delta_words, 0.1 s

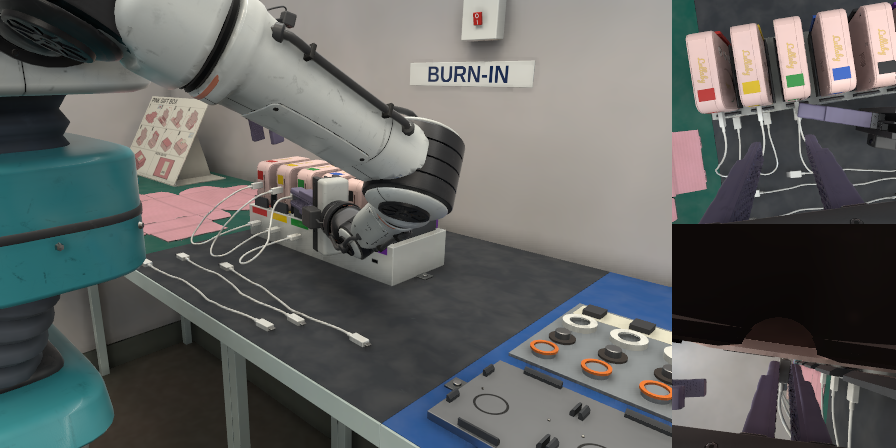R -73 232 987, -45 -1 90, -1 100 1, 12. L -130 113 988, 13 98 12, 68 0 -73, 50. Base. Camera 349, 0 28 96, 100 0 0

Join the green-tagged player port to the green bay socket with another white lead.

R right 12 down 1 away 9 cw 1 close 12 L right 1 down 1 away 1 tipaway 0
